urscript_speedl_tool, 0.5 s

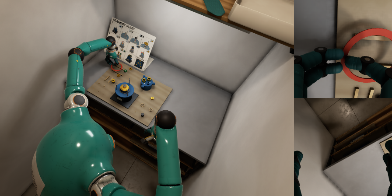R 123 787 296, 0 100 0, -49 0 87, 126, tips 0 -75 146, 12 74 147, -12 74 147. L -171 1102 1083, 1 100 -1, 86 -1 -50, 1, tips 0 11 129, 12 -7 130, -12 -8 130. Base. Camera 1145, 9 82 57, 99 -11 0

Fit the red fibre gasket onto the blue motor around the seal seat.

speedl(in_tool([0.000, 0.000, 0.000, 0.00, 0.00, 0.00]), a=5) # right
rq_move(0) # right
set_thumb([0.000, 0.000, 0.000]) # right
set_index([0.000, 0.000, 0.000]) # right
set_middle([0.000, 0.000, 0.000]) # right
speedl(in_tool([-0.003, 0.003, -0.005, -0.11, -0.01, 0.00]), a=5) # left
rq_move(255) # left
set_thumb([0.000, 0.000, 0.000]) # left
set_index([0.000, 0.000, 0.000]) # left
set_middle([0.000, 0.000, 0.000]) # left
set_base([0.000, 0.000, 0.000])
